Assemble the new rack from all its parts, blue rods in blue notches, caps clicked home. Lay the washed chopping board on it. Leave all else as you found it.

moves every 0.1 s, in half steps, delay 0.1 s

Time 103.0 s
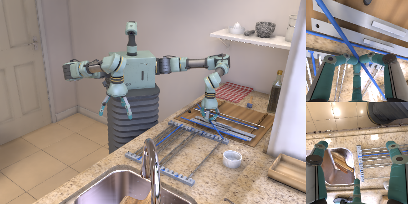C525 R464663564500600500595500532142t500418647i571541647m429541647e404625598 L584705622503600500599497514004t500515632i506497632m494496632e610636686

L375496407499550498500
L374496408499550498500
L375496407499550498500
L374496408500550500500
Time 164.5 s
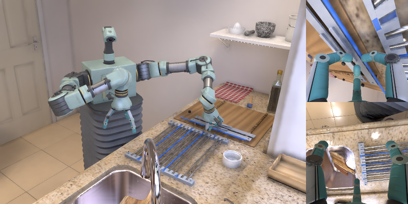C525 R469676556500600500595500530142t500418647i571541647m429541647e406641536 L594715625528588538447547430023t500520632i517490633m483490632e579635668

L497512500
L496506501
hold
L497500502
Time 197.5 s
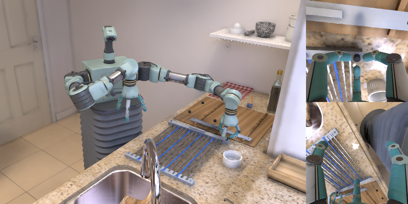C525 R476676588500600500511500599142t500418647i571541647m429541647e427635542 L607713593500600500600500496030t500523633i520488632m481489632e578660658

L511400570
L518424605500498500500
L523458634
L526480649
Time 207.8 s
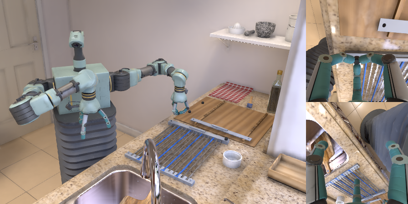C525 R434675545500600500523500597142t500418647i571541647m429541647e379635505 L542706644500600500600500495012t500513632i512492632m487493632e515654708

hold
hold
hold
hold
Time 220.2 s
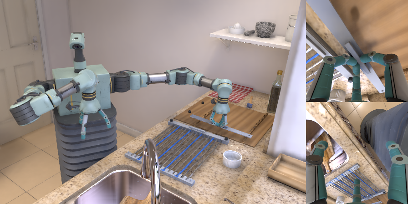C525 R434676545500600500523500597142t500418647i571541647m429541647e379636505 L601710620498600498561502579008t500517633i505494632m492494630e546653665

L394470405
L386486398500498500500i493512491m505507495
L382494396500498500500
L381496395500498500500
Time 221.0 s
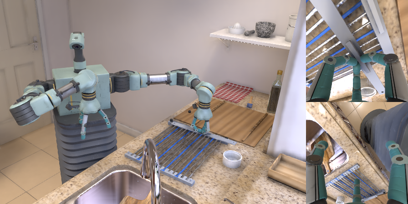C525 R434676545500600500523500597142t500418647i571541647m429541647e379636505 L569706589499600499559501581008t500518633i504494632m491494630e548652658

L381496395500498500500
L382496396500498500500
L382496396500498500500
L382496396
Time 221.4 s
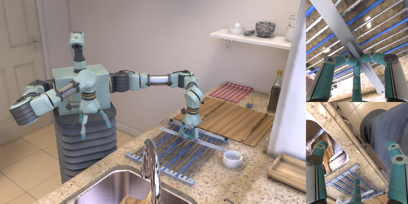C525 R434676545500600500523500597142t500418647i571541647m429541647e380636505 L552705573500600500558500581008t500518633i504494632m491494630e550650646

L382496396500498500500
L381496395500498500500
L381498395
L382502396500498500500e473500364
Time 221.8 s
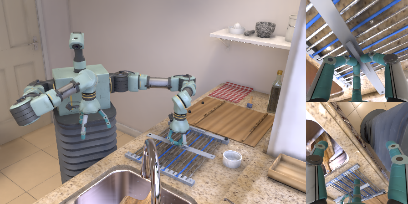C525 R434676545500600500523500597142t500418647i571541647m429541647e380636505 L536705557500600500557500582008t500518633i504494631m491494630e551650628

L391510405
L415526426500498500500
L442536451
L467532477
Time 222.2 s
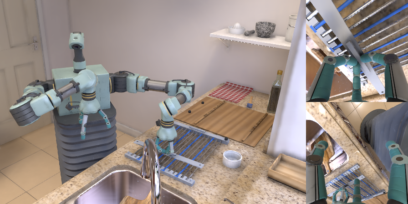C525 R434676545500600500523500597142t500418647i571541647m429541647e380636506 L521708543500600500557500582008t500518633i504494632m491494630e547651609

hold
hold
hold
hold
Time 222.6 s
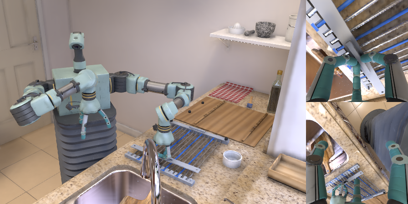C525 R434676545500600500523500597142t500418647i571541647m429541647e380636506 L518711541500600500556500583008t500518633i504494631m491494630e546653605

L480496480
L464498460503502500500
L454502447504502502500
L454506447
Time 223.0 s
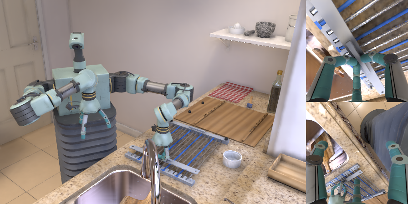C525 R434676545500600500523500597142t500418647i571541647m429541647e380636506 L516711538500600501557500582008t500518633i504494631m491494630e545653603

L466506463
hold
L490500493500500500500
hold
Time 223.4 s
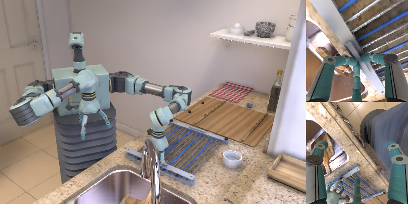C525 R434676545500600500523500597142t500418647i571541647m429541647e380636506 L511713532499600502557499582008t500518633i504494631m491494630e541654595

hold
hold
hold
L498498501
L498500501500502500500
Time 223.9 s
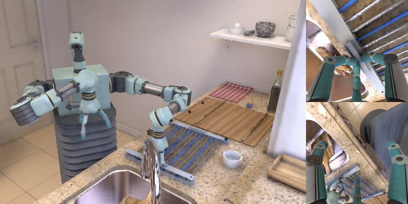C525 R434676545500600500523500597142t500418647i571541647m429541647e380636506 L511713531499600502557499582008t500518633i504494631m491494630e541654594

L500504503
L497506502
L497508502
L497510502
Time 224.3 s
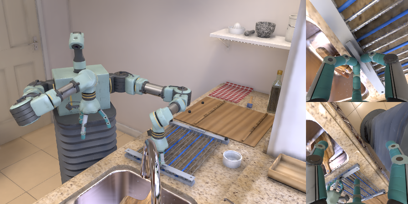C525 R434676545500600500523500597142t500418647i571541647m429541647e380636506 L511714531499600502558499582008t500518633i504494631m491494630e541655594

L497512502
L497512502
L498510501
hold
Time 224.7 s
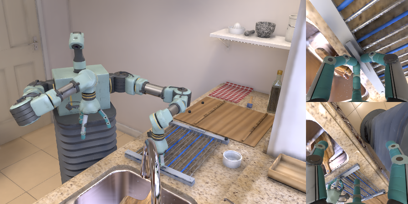C525 R434676545500600500523500597142t500418647i571541647m429541647e380636506 L511716532499600502558499582008t500518633i504494631m491494630e541656594

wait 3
Lt500493496i495506495m505504496
Lt500498499i499502499m501501499
Lt500501500i501499500m499499500
Lt500503500i502499500m498499500
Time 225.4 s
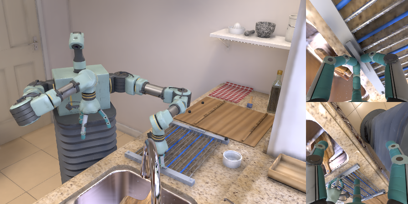C525 R434676545500600500523500597142t500418647i571541647m429541647e380636506 L511717531499600502558499582008t500518633i504494632m491494630e541657594

Lt500504500i503498500m497498500
Lt500506500i506497500m495497501
Li513494501m492496502
Lt500502500i512496501m493496502
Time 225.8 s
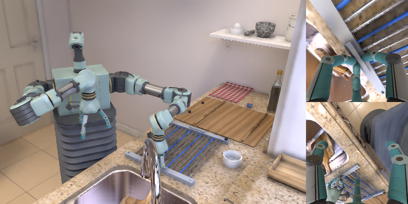C525 R434676545500600500523500597142t500418647i571541647m429541647e380636506 L511717531499600502558499582017t500523633i508492632m487492631e541657594

Lm494498501
Li505499500
Lt500499500
hold
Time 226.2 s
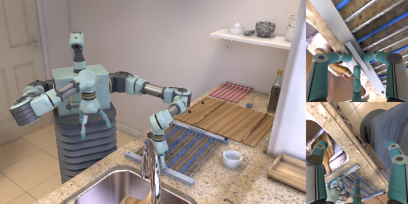C525 R434676545500600500523500597142t500418647i571541647m429541647e380636506 L511717531499600502558499582030t500524633i519488632m481489632e541657594

L497490502
R496496501 L498464504
R496494501 L502440516
R494492499 L518428547500506500500
R493492500 L535434584500514500500
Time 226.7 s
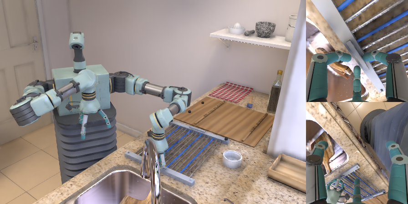C525 R434675545500600500523500597142t500418647i571541647m429541647e380636506 L511714532499600502558499582030t500523633i520488632m480489632e541655595

R493492500 L552454617500520500500
L559474636500522500500
R494494499 L563488644500524500500
R493494498 L564496645500524500500
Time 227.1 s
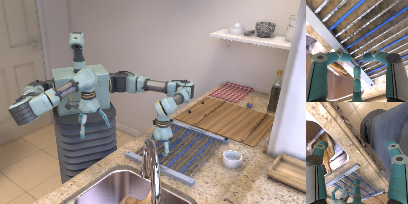C525 R433675545500600500523500597142t500418647i571541647m429541647e379635506 L517706546499600502564499577030t500523633i520488632m480489632e547650609

R492492496 L564498645500524500500
R490490497500498500500 L562498646502524499500
R490490497 L562496646502524499500
R489488499 L562496646502526499500
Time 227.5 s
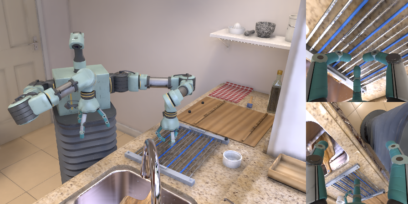C525 R433674544500600500523500597142t500418647i571541647m429541647e378634505 L527705567499600502573500568030t500523633i520488632m480489632e551650633

R488488497 L565496647500526500500
R488488497 L565498647500524500500
R489488496 L565498647500524500500
R489488496 L562498646500524500500
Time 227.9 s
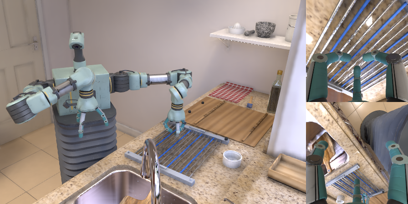C525 R432672544500600500522500597142t500418647i571541647m429541647e377633505 L537705589499600502581500558030t500523633i520488632m480489632e548651658

R488486494 L562496646500526500500e438518639
R486486495 L564496645500526500500
R485484494500498500500 L564496645502526499500
R486484495 L564498645502524499500
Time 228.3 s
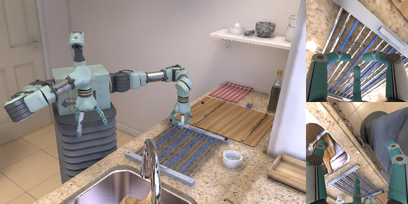C525 R430671543500600500522500597142t500418647i571541647m429541647e375632505 L547705611499600501588500547030t500523633i520488632m480489632e539654680

R486484495 L565498647502524499500
R486486495 L565496647499524498500e426492587
R486486495 L564496648499526498500e433490580
R488486494 L562496646500526500500
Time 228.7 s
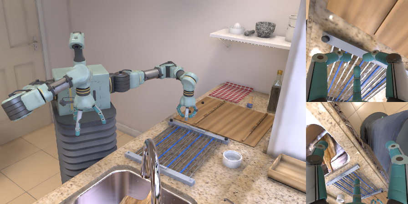C525 R429669542500600500521500598142t500418647i571541647m429541647e373631505 L556706633499600501593500536030t500523633i520488632m480489632e528653696

R489488496 L562496646502526499500
R489488496 L564496645502526499500
R489490496500498500500 L565496647502524499500
R489488496 L565496647499524498500e465478527
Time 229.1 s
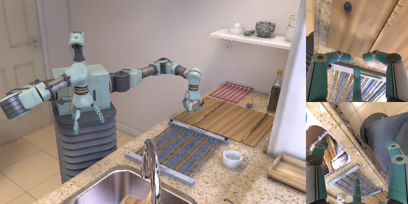C525 R427667541500600500521500598142t500418647i571541647m429541647e371629505 L566705654499600501597501524030t500523633i520488632m480489632e518650706

R490490497 L565496647499524498500e478486517
R492490499 L564496648499526498500
R492492499 L564496648502526499500
R492492499 L564496648502526499500
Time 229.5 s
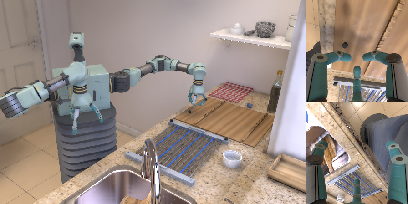C525 R426666540500600500521500598142t500418647i571541647m429541647e369628505 L576705676499600500599501511030t500523633i520488632m480489632e514647709

R492494499 L562498646502526499500
R493494498 L563500644499524498500
R494494499 L558508634500522497500
R494494499 L555520624500520497500
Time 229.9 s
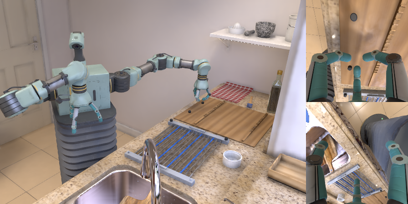C525 R426665540500600500521500598142t500418647i571541647m429541647e368628505 L585706698499600500600501498030t500523633i520488632m480489632e516644707

R493494500 L540538595502516499500
R493494500 L525556562e544546461
R494494499 L509550531502506499500
L501534514
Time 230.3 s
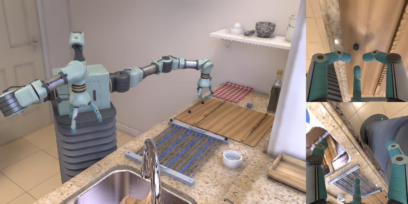C525 R425665540500600500521500598142t500418647i571541647m429541647e368627506 L593711714499600499599501489030t500523633i520488632m480489632e524647700

hold
L497502502
R496498501
hold
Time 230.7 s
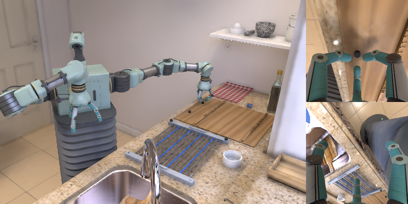C525 R425664539500600500521500598142t500418647i571541647m429541647e367627506 L593715716500600500599500488030t500523633i520488632m480489632e525651700

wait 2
L498506504
L500516507
L502524506
L501526504
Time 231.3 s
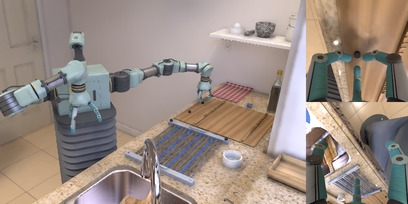C525 R425664539500600500521500598142t500418647i571541647m429541647e367627506 L593716716500600500599500488030t500523633i520488632m480489632e525651700

L500520503
hold
hold
L497498500
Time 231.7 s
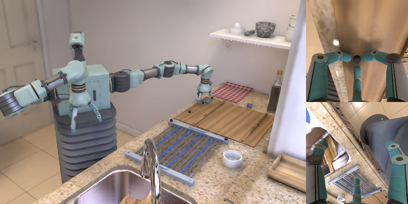C525 R425664539500600500521500598142t500418647i571541647m429541647e367627506 L594720716500600500599500488030t500523633i520488632m480489632e526654698

hold
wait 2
Lt500495499i497502500m503502500
Lt500494499i496503500m504502500
Lt500495500
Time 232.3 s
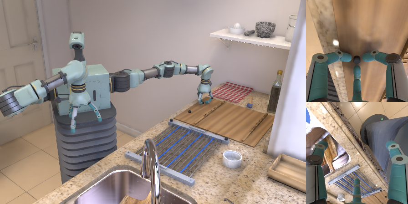C525 R425664539500600500521500598142t500418647i571541647m429541647e367627506 L594720716500600500599500488027t500521633i519489632m481490632e526654698

Lt500496500i496503500m504502500
Li496502500m504502500
Lt500497500i496502500m504502500
Lt500496500i496502500m504502500
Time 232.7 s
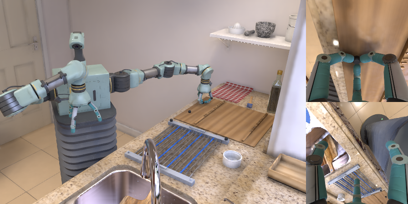C525 R425664539500600500521500598142t500418647i571541647m429541647e367627506 L594720716500600500599500488017t500516632i514492633m486492632e526654698

Lt500498498i495503497m504502497
Lt500490492i485508488m514508488
Lt500484486i477513477m523513478
L496492501t500482485i476514475m524514476
L496470501t500482486i476514476
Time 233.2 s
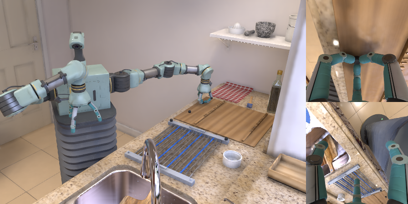C525 R425664539500600500521500598142t500418647i571541647m429541647e367627506 L594720716500600500599500488013t500514631i512493632m487493631e526654698

L495442496
L490418470
L482410438
L473428400e466462531
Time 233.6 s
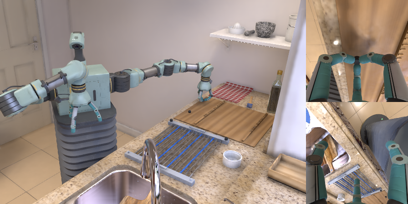C525 R425664539500600500521500598142t500418647i571541647m429541647e367627506 L594714716500600500599500488013t500514631i512493632m487493631e525650699

L466454374
L463478357500498500500
L462490350
L461494348
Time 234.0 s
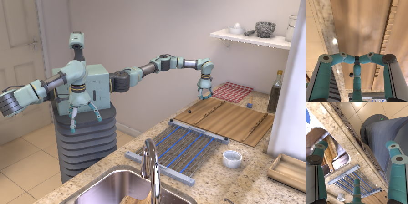C525 R425664539500600500521500598142t500418647i571541647m429541647e367627506 L590706699500600501599500488013t500514631i512493632m487493631e520645704

L460496347497498500500e513510490
L460496347e519512483
L460496347497498500500e532520473
L460496347
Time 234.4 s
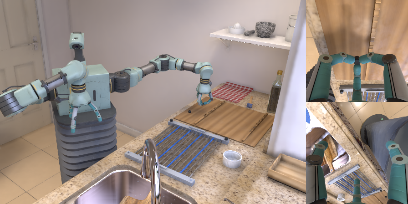C525 R425664539500600500521500598142t500418647i571541647m429541647e367627506 L585706676500600500599500489013t500514631i512492632m487493631e520645704

L460496347498498501500
L460498347
L461498348500498500500
L461496348500498500500e559516426
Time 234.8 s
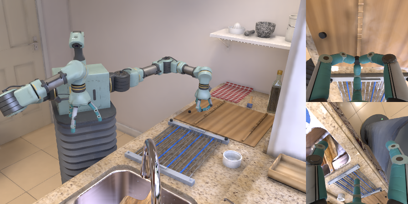C525 R425664539500600500521500598142t500418647i571541647m429541647e367627505 L580705653500600500600500490013t500514631i512492632m487493631e526647698

L461496348e560520421
L460498347
L460496347499498498500
L460496347i477515476m526513476
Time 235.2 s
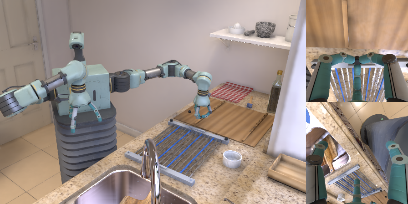C525 R425664539500600500521500598142t500418647i571541647m429541647e367627506 L575706630500600501600500491013t500514631i512492632m487493631e535650688

L461496348498498501500
L461496348498498501500
L461496348498498501500
L460496347
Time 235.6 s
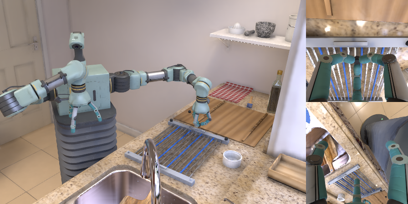C525 R425664539500600500521500598142t500418647i571541647m429541647e368627506 L570705607500600500600500492013t500514631i512493632m487493631e543651672

L460498347499498498500
L458498348
L460496347499498498500
L460496347
